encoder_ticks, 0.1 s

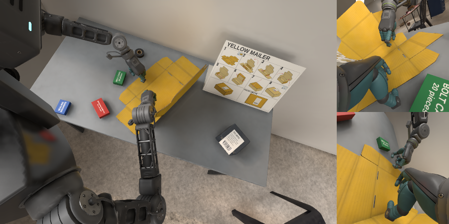R joints 21 29 -53 118 15 -62 -15, 464 -22 62, 46 -17 -87, 37 93 2, 30, tips 16 16 107, 16 78 107, 6 44 75, -10 40 66. L joints 46 51 -70 92 102 -45 -61, 497 158 18, 4 -14 -99, -18 97 -15, 30, tips 16 -16 107, 16 -78 108, 6 -44 74, -10 -40 66. Torso joints 311. Base. Camera 209 -273 913, 31 18 -93, 77 -62 14
2283,2383,1444,3390,2217,1346,1881,30,16,16,107,16,78,107,6,44,75,-10,40,66,2568,2632,1257,3100,3209,1532,1355,30,16,-16,107,16,-78,108,6,-44,74,-10,-40,66,311,0,0,2048

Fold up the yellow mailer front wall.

2275,2371,1435,3321,2158,1380,1887,30,16,16,107,16,78,107,6,44,75,-10,40,67,2565,2630,1262,3091,3223,1525,1343,30,16,-16,107,16,-79,108,6,-44,74,-10,-40,66,311,0,0,2048
